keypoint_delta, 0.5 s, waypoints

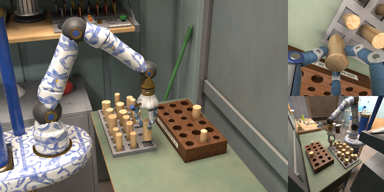R 12 863 1348, 0 100 0, -29 0 96, 34, tips 0 -24 146, 22 14 146, -22 13 146. Base. Camera 989, 0 48 88, 100 0 0

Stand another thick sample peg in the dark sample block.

R551439563498500515505500486t500510496i487492495m513492494
